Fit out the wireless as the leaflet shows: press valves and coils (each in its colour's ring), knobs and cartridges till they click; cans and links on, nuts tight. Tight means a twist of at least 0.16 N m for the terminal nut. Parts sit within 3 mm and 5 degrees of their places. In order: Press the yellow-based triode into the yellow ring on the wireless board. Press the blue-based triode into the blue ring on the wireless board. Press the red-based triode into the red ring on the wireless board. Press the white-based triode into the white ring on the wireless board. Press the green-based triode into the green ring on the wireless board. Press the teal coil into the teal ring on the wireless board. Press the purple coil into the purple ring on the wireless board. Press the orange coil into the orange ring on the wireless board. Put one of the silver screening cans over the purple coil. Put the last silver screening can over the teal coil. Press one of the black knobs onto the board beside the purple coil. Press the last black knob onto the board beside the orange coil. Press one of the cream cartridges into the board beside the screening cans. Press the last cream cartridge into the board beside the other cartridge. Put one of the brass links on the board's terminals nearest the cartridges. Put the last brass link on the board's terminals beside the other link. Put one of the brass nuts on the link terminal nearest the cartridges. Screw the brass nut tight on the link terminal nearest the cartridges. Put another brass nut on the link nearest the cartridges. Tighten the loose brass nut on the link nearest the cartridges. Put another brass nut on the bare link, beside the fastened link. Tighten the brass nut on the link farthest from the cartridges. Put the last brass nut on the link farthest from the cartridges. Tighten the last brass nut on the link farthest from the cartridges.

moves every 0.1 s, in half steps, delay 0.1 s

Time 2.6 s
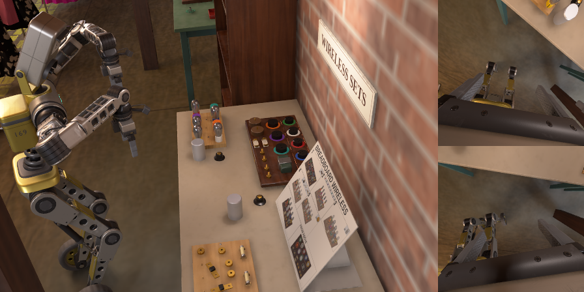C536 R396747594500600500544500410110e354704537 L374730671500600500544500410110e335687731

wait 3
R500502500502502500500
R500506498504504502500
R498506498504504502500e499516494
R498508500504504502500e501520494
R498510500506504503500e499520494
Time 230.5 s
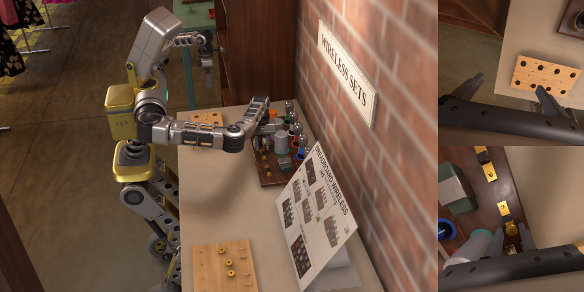C536 R520796646501600492400501503031e490738585 L464764747500600500509500400110e402727779

R501500502499468503500
R501500502498426505500
R497504504506404506500
R494508506515400508500
R494508506514428506500
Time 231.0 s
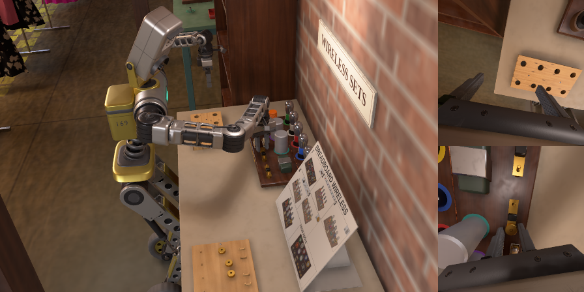C536 R519797647500600499423499436030e490738583 L464764747500600500509500400110e402727779

R496504502507470501500
hold
hold
R500500500500502500484
hold
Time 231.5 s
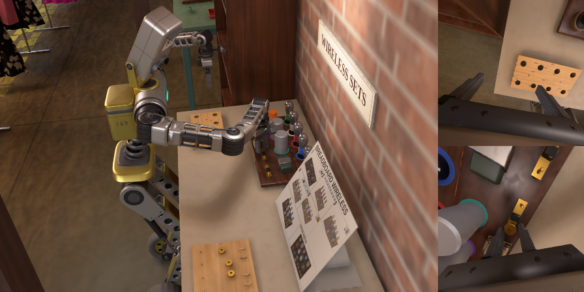C536 R519798648501600500427501432022e490738581 L464764747500600500509500400110e402727779

hold
hold
hold
R500500500501518502500
R500500500501542502500
R503500501498554501500
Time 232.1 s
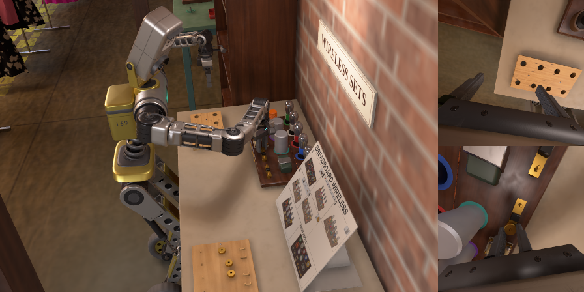C536 R519798648500600501415500448022e490739581 L464764747500600500509500400110e402727779

R503500501498556501500
R503500501500558500500
R503500501500558500500
R503500501500558500500
R504500500500558500500
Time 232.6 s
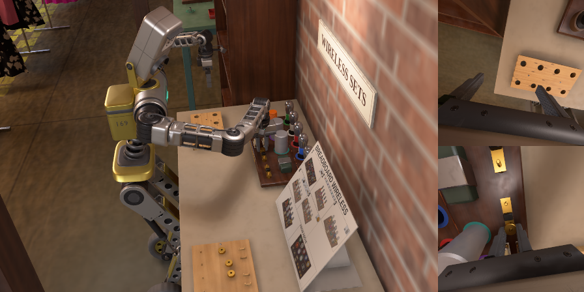C536 R520798648500600500400500495022e490740582 L464764747500600500509500400110e402727779

R504500500500558500500
R504500500500560500500
R504500500500560500500
R504500498499560498500
R500500500500500500500
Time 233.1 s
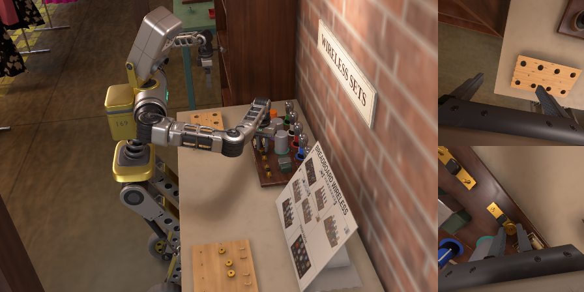C536 R520798648500600500411500547024e490741582 L464764747500600500509500400110e402727779

hold
hold
hold
hold
R500500500500500500511
hold
